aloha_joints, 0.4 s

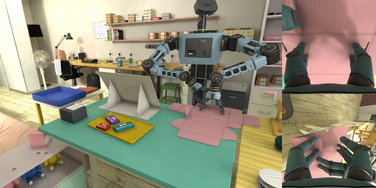R joints 49 30 -97 118 42 -37 4, 262 115 54, 0 73 -68, 0 68 73, 54, tips 19 -35 131, 19 35 131, -19 35 131, -19 -34 131. L joints 78 51 -114 119 65 -66 -15, 351 173 15, 0 0 -100, 1 100 0, 112, tips 19 66 131, 19 -66 131, -19 -66 131, -19 66 131. Torso joints 714. Base. Camera 1484 315 493, -81 -49 -32, -51 86 -3
[1.355, 0.882, -1.981, 2.077, 1.140, -1.151, -0.259, 1.00, 0.019, 0.066, 0.131, 0.019, -0.066, 0.131, -0.019, -0.066, 0.131, -0.019, 0.066, 0.131, 0.852, 0.518, -1.694, 2.059, 0.732, -0.653, 0.078, 0.48, 0.019, -0.035, 0.131, 0.019, 0.035, 0.131, -0.019, 0.035, 0.131, -0.019, -0.034, 0.131, 0.714, 0.000, 0.000, 0.000]

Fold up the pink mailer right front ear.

[1.345, 0.879, -1.986, 2.066, 1.137, -1.141, -0.264, 0.90, 0.018, 0.063, 0.132, 0.019, -0.061, 0.133, -0.019, -0.061, 0.134, -0.019, 0.060, 0.133, 0.836, 0.497, -1.696, 2.030, 0.716, -0.645, 0.079, 0.48, 0.019, -0.035, 0.131, 0.019, 0.035, 0.131, -0.019, 0.035, 0.131, -0.019, -0.035, 0.131, 0.714, 0.000, 0.000, 0.000]
